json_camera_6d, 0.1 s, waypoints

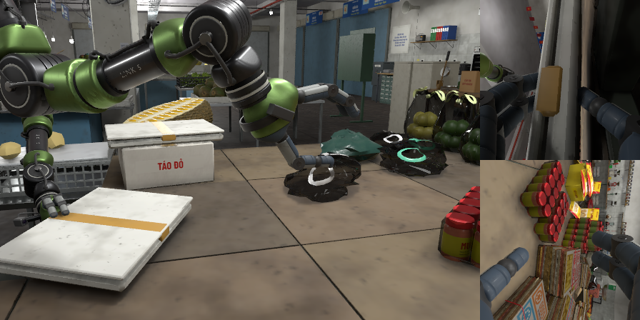R 145 -38 580, 88 28 37, 35 -93 -12, 65, tips 0 -41 145, 12 40 147, -12 40 147. L -387 137 831, 56 7 -82, 20 96 22, 30, tips 0 24 143, 12 -25 146, -12 -21 146. Camera 380, 0 -97 -25
{"right": {"position": [0.145, -0.038, 0.580], "rotation": [-0.313, -0.237, 0.920, 0.350, -0.929, -0.120], "gripper": 0.065, "thumb": [0.000, -0.041, 0.145], "index": [0.012, 0.040, 0.147], "middle": [-0.012, 0.040, 0.147]}, "left": {"position": [-0.387, 0.137, 0.831], "rotation": [-0.803, 0.287, -0.523, 0.202, 0.955, 0.216], "gripper": 0.030, "thumb": [0.000, 0.024, 0.143], "index": [0.012, -0.025, 0.146], "middle": [-0.012, -0.021, 0.146]}}

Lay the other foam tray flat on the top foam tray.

{"right": {"position": [0.145, -0.038, 0.581], "rotation": [-0.319, -0.234, 0.918, 0.347, -0.931, -0.117], "gripper": 0.065, "thumb": [0.000, -0.041, 0.146], "index": [0.012, 0.041, 0.147], "middle": [-0.012, 0.041, 0.147]}, "left": {"position": [-0.358, 0.049, 0.850], "rotation": [-0.639, 0.336, -0.692, 0.211, 0.942, 0.262], "gripper": 0.015, "thumb": [0.000, 0.003, 0.136], "index": [0.012, -0.006, 0.140], "middle": [-0.012, -0.001, 0.138]}}
